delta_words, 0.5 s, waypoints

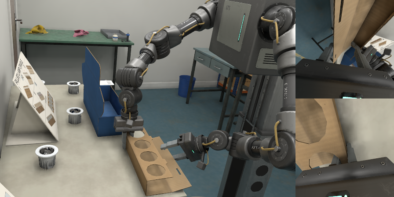R -15 618 983, 2 100 -8, -96 0 -29, 15. L 147 595 923, -81 52 27, -58 -80 -18, 61. Base. Camera 633, 4 38 92, 99 -11 0

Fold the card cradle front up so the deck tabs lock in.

R right 2 down 7 ccw 1 close 15 L left 38 up 40 near 12 tipaway 2 tipright 6 close 1 B500500500
